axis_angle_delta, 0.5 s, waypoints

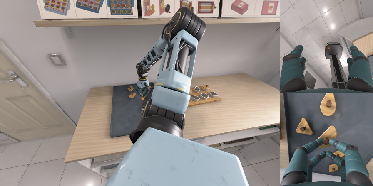R 243 -590 91, 0 -1 -100, 72 69 0, 10, tips 19 -13 130, 19 13 131, -19 6 128, -19 -6 128. L 545 190 311, 0 0 -100, 0 -100 0, 112, tips 19 66 131, 19 -66 131, -19 -66 131, -19 66 131. Base. Head -70 42. Camera 82 -80 578, 25 -70 -67, -94 -34 0

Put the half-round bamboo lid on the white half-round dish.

right position: -15.7 -5.4 2.1; rotation: 0.01 0.01 1.00 35.3; gripper: 0.0; thumb: 0.0 0.9 -0.4; index: 0.0 -1.5 -0.6; middle: 0.0 -0.8 -0.4; ring: 0.0 0.8 -0.3
left position: -0.1 -0.1 0.0; rotation: 0.39 -0.92 0.04 0.1
base: 0.0 0.0 0.0
head: 0.1 0.0
